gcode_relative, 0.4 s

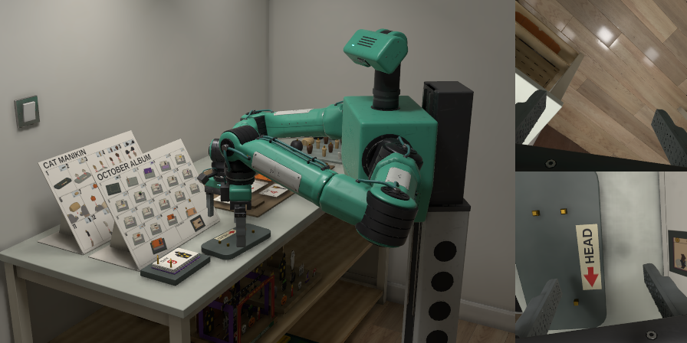R 511 -106 80, 2 1 -100, 86 -52 1, 85. L 457 407 252, 0 0 -100, 0 100 0, 110. Base. Camera 453 1839 876, -2 -95 -32, -100 2 0

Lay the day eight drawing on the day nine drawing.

T1 G91 G1 X-35.2 Y-90.1 Z-1.9
